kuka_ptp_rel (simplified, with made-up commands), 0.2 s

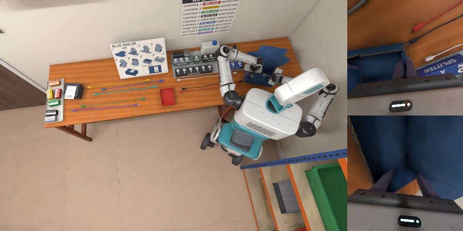R joints 98 14 -113 104 -133 73 13, 559 -28 855, 68 -2 -73, 73 2 68, 84. L joints 104 36 -115 109 -95 70 88, 468 162 831, 18 4 -98, -25 97 0, 9. Torso joints 300. Base. Camera -551 351 2217, 28 14 -95, 44 -90 0

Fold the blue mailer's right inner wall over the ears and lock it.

R: PTP_REL {A1 0.02, A2 0.16, A3 -0.15, A4 0.17, A5 -0.46, A6 -0.24, A7 -0.08}
R: GRIP(82.7)
L: GRIP(0.0)
